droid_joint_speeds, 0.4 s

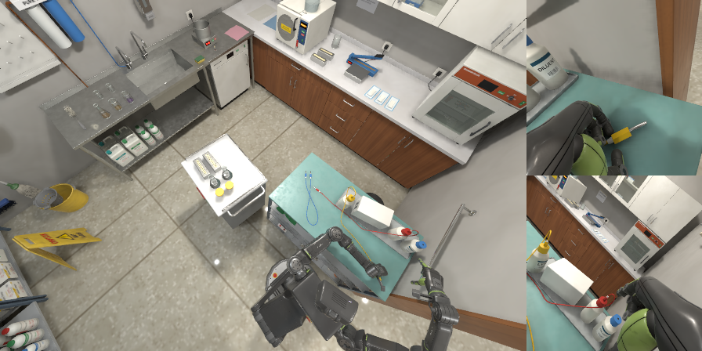R joints 137 37 -83 76 -75 82 -160, 484 -140 420, 22 13 -97, 84 47 25, 71, tips 15 -12 123, 15 104 124, 7 43 74, -10 40 66, -21 39 60. L joints 91 2 -93 88 60 -60 77, 472 -183 -5, -9 -24 -97, -92 39 -1, 12, tips 18 -28 106, 18 -66 107, 6 -44 74, -10 -40 66, -22 -39 60. Torso joints 294. Base. Camera -116 341 1513, 24 32 -91, 81 -59 1

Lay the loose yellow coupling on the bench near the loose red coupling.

[0.00, 0.00, 0.00, 0.01, 0.00, 0.00, 0.01, 0.26, 0.000, 0.000, 0.000, 0.000, 0.000, 0.000, 0.000, 0.000, 0.000, 0.000, 0.000, 0.000, 0.000, 0.000, 0.000, 0.02, 0.01, 0.02, -0.01, 0.03, -0.01, -0.04, 0.88, 0.000, 0.000, 0.000, 0.000, 0.000, 0.000, 0.000, 0.000, 0.000, 0.000, 0.000, 0.000, 0.000, 0.000, 0.000, 0.000, 0.000, 0.000, 0.000]
